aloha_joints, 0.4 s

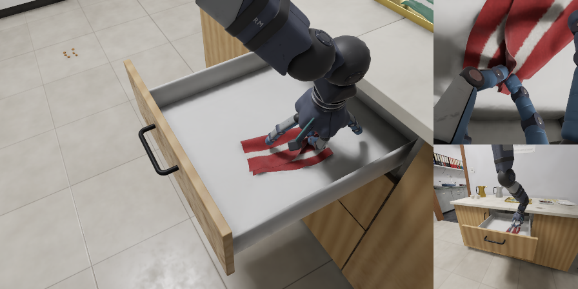R joints 38 4 56 -30 -59 -79, 263 -79 654, 13 23 -96, 38 89 26, 0, tips 0 -7 147, 90 0 145, 0 8 148, -98 0 142. Torso joints 462. Base. Camera -106 -419 1204, 25 59 -77, 88 -46 -6
[0.672, 0.076, 0.972, -0.527, -1.028, -1.382, 0.00, 0.000, -0.007, 0.147, 0.090, 0.000, 0.145, 0.000, 0.008, 0.148, -0.098, 0.000, 0.142, 0.462, 0.000, 0.000, 0.000]

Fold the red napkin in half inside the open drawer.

[0.671, 0.075, 0.974, -0.527, -1.029, -1.382, 0.08, 0.000, -0.017, 0.147, 0.110, 0.000, 0.132, 0.000, 0.017, 0.146, -0.113, 0.000, 0.130, 0.462, 0.000, 0.000, 0.000]
